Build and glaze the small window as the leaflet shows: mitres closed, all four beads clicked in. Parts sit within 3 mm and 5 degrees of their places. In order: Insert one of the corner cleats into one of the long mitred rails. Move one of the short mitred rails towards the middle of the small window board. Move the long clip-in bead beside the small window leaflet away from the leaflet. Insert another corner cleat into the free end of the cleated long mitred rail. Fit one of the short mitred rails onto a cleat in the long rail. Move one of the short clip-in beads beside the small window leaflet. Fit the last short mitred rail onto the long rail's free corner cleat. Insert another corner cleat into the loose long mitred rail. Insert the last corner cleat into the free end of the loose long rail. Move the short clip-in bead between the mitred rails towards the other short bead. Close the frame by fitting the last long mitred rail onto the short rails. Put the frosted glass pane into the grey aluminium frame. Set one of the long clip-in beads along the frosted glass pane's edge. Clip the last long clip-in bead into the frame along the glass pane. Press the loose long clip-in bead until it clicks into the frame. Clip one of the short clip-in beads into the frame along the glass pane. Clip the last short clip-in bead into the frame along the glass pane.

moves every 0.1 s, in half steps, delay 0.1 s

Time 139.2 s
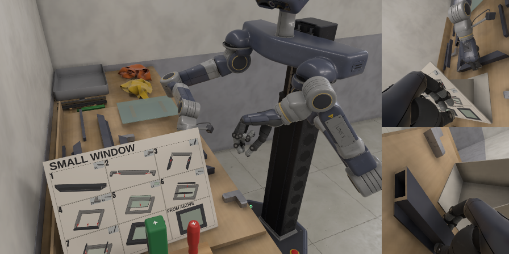C531 R487679465456589485533500406024t515527624i523566626m506566625r490542556l478542550e479637572 L537623424466590474581515444004t515463625i524443625m506443625r490459566l479461559e621639416

R482500497
R485500497
R489500499
hold
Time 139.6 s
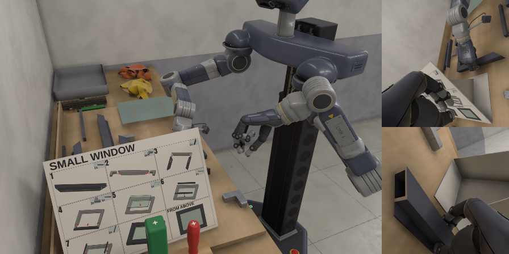C531 R483679464456589485533500406024t515527624i523566626m506566625r490542556l478542550e479637571 L537623424466590474581515444004t515463625i524443625m506443625r490459566l479461559e621639416

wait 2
Rt501515496i499492498m500493497
Rt500499500i500499500m500499500
Rt500499500i500502500m500501500
Rt500498500i500503500m500503500
Rt500497500i500504500m500504500
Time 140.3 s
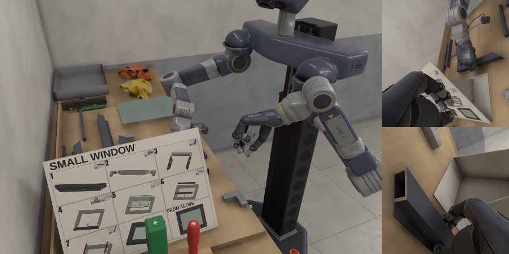C531 R483679463456589485533500406027t515525625i524567626m506567625r490542556l478542550e479637571 L537623424466590474581515444004t515463625i524443625m506443625r490459566l479461559e621639416

Rt500492500i500507500m500508500r500499502l500499501
Rt500490500i500511500m500509500r500498506l501498505
Rt500493500i500511499r500499505l500499504
Ri500509499r500499503l501498506
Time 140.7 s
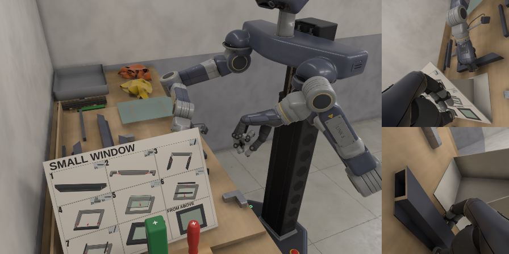C531 R483679464456589485533500406041t515518625i523574626m506575625r490541558l478541552e479637571 L537623424466590474581515444004t515463625i524443625m506443625r490459566l479461559e621639416

Ri500502500r500500502
Ri500498500r500500502l501499504
Rr500500502
Rr500500502
